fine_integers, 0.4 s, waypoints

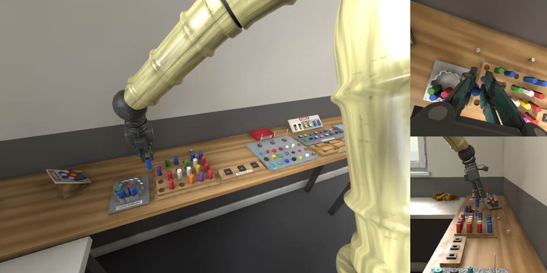R 642 116 139, 30 4 -95, 14 -99 1, 17. Camera 138 -17 511, 83 -16 -53, -19 -98 0
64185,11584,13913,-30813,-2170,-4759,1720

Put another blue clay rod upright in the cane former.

59360,23211,13508,-30661,-2201,-4668,1348
